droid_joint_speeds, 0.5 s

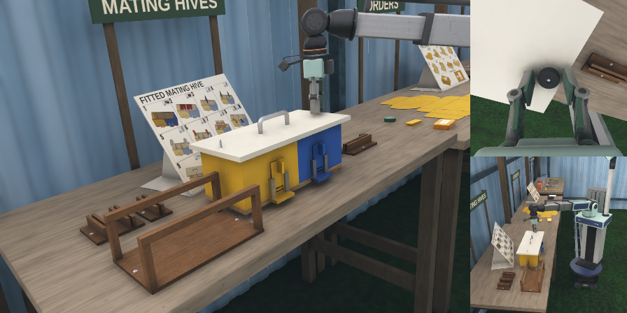R joints 21 99 150 150 1 -99 -163, 752 -262 177, 0 1 -100, -61 -80 -1, 40. Torso joints 644. Camera 1206 748 408, -19 -93 -31, -97 23 -10

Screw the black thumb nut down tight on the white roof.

[0.00, 0.00, -0.001, -0.001, 0.00, 0.01, -0.01, 0.59, 0.000]
